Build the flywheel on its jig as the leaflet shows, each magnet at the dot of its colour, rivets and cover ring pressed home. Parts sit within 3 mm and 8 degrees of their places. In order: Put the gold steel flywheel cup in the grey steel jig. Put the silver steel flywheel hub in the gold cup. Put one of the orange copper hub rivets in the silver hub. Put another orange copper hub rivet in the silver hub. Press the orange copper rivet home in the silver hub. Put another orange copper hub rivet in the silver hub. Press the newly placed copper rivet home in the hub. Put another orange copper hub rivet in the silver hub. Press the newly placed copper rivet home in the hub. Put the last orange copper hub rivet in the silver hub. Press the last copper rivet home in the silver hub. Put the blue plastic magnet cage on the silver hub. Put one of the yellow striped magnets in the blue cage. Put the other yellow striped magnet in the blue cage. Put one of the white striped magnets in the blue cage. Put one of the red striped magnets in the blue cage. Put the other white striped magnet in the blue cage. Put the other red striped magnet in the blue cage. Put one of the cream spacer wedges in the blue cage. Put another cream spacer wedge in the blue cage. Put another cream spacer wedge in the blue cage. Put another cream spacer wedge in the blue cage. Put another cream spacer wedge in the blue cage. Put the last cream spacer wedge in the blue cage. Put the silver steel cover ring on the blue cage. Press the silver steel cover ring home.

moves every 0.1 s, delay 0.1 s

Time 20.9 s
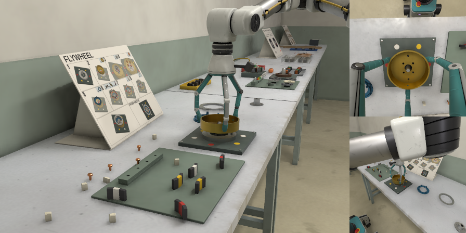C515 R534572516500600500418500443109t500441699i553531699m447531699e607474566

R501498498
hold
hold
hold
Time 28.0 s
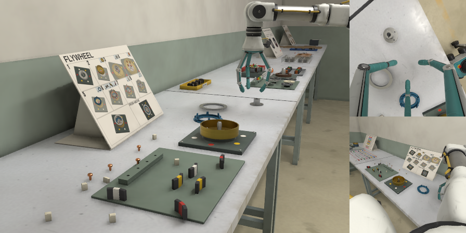C515 R575563606500600499505499400070t500459699i536521699m464521699e662494574

R523502545501486500500
R518505535501491500500
R513507528501494500500
R512508525501496500500
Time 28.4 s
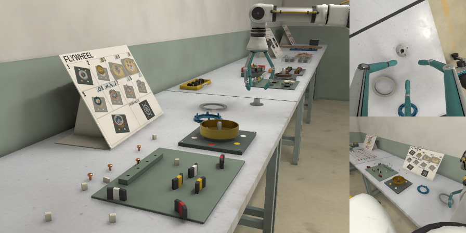C515 R583564623500600499522499402070t500459699i536521699m464521699e662494574

R512507525501496500500
R511507523501496500500
R508504516
hold
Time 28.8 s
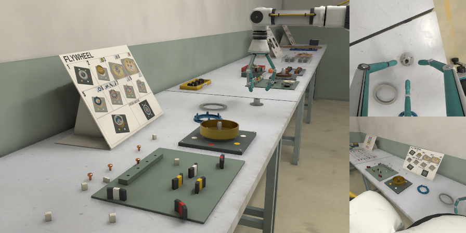C515 R587568633500600500527500404070t500459699i536521699m464521699e661494575

hold
hold
hold
R502506500t500505500i495497500m504498500e497508501
R502514501t500510500i492495500m509495500
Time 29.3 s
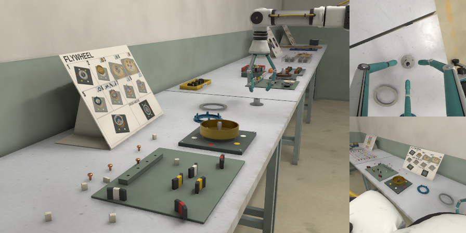C515 R588568634500600500528500404070t500459699i536521699m464521699e660494575

R503521501t500507499i491495499m509495499
R502520501t500500501i499500500m500500501
R502517500t500502501i499499501m501499501
R502514499t500508499i490494498m510494498
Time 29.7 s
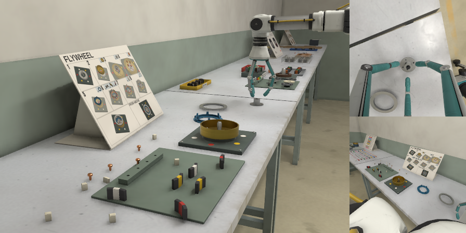C515 R589575635500600500528500404056t500465699i528517699m470517699e660497575

R500512499t500502500i499499500m502499500
R500510498t500499500i501501500m499501500
R500510498
R500510498
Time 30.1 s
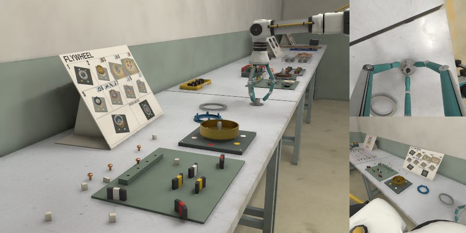C515 R589580635500600500528500404049t500469699i526515699m473515699e660498575

hold
hold
hold
R501499499
hold
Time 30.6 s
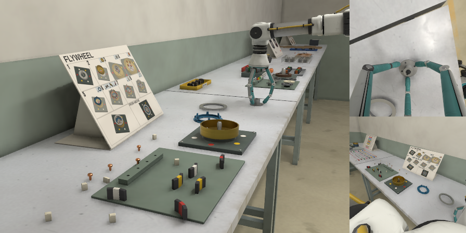C515 R589582635500600500528500404050t500468699i527516699m473516699e660498575

hold
Rt500504500i497498500m504498500
hold
Rt500504500i496498500m504498500
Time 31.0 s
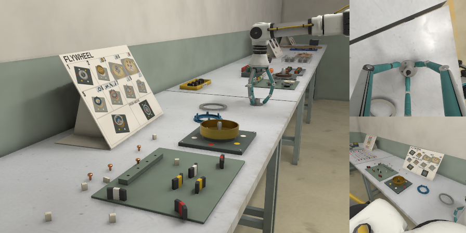C515 R589582635500600500528500404049t500469699i526515699m473515699e660498575

Rt500504500i497498500m504498500
Rt500504500i497498500m504498500
Rt500504500i497498500m504498500
Rt500504500i497498500m503498500
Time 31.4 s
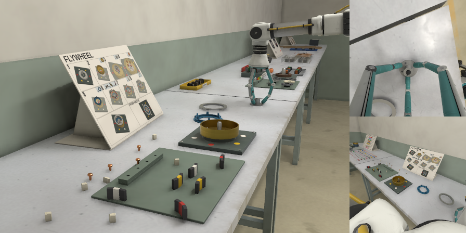C515 R589582635500600500528500404037t500475699i522512699m479512699e660498575

Rt500504500i497498500m503498500
Rt500504500i497498500m504497500
Rt500504500i497498500m499500500
Rt500504500i497498500
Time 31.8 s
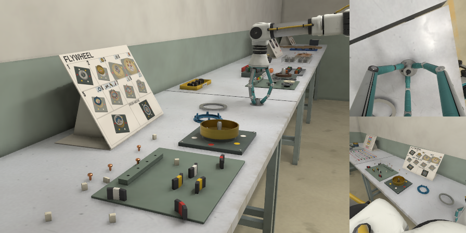C515 R589582635500600500528500404027t500481699i517510699m483510699e660498575

Rt500504500i500501500m498501500
Rt500500501
Rt500507498i490494497m511494497
Rt500512495i483490494m518490494
Rt500513495i483490494
Rt500515495i480489493m519489493
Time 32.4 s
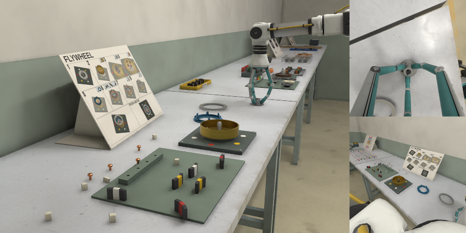C515 R589582635500600500528500404023t500485699i516509699m483510699e660498575

Rt500517494i477487491m523487491
Rt500518493i475485489m525486490
Rt500519493i474485489m525485489
Rm526485489
Rt500519493i473484488
R500497498t500520492i472484487m528484488
R500490498t500521492i471483487
R500483498m529483487
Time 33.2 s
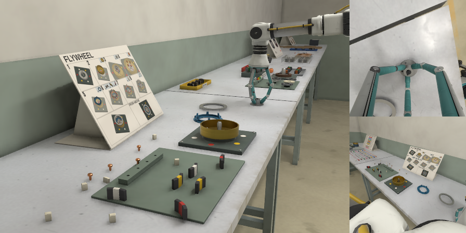C515 R589583635500600500528500404021t500486698i515509699m484509699e660498575

R501477498t500521492i470482486m530483486
R501475497500501500500t500522492m531483486
R496471488500506500500t500523491i467481484m533482485
R490467476500512500500t500525490i465480482m535480483
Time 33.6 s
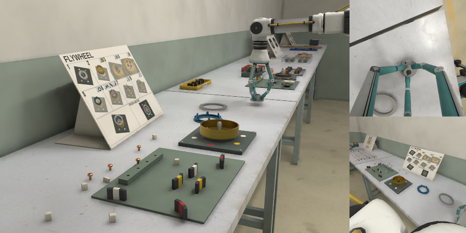C515 R589578635500600500528500404021t500487698i515509699m484509699e660498575

R486464467500517500500
R484466464500519500500
R484476463500521500500
R483487463499522500500
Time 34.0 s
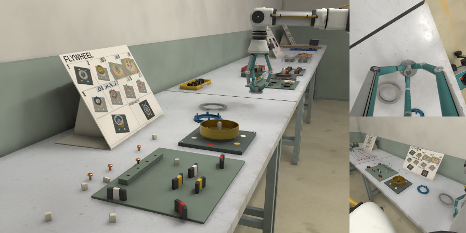C515 R585567628500600501514501401020t500487698i515509699m484509699e663497575

R483494462499522500500e498496500
R482497462499522500500
R482497461500522500500
R483498461500523500500
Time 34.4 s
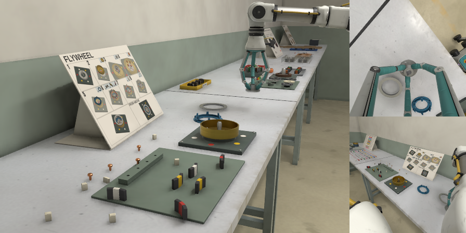C515 R580563616500600500489500401020t500487698i515509699m484509699e663496574

R484498462500523500500
R484498462499523500500
R484497462499523500500
R484498461499523500500
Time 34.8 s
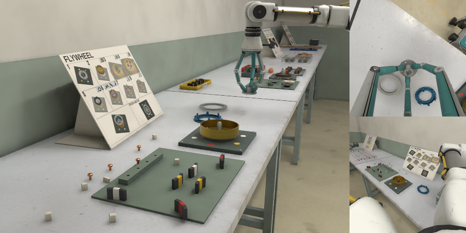C515 R574563603500600501463501407020t500487698i515509699m484509699e662495575

R484498461500522500500e491495501
R484498461500522500500
R483498462500522500500
R483499462499523500500t500524491i465480482
